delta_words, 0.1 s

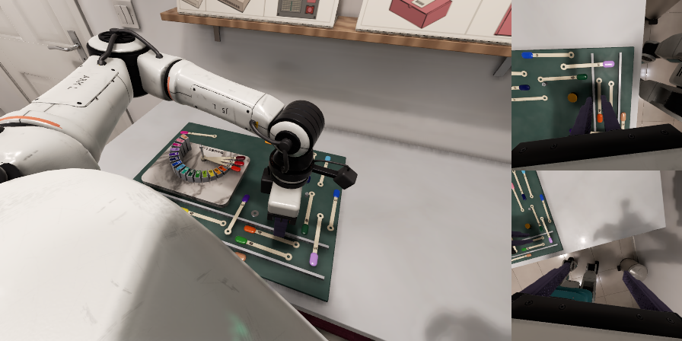R 286 202 1, 0 100 0, 73 0 -69, 128. L 55 442 257, -1 100 1, -23 1 -97, 21. Base. Camera 502, 0 72 69, 100 0 0

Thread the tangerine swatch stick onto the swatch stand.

R right 0 L right 8 down 10 near 10 tipnear 1 cw 7 tipright 1 B500500500
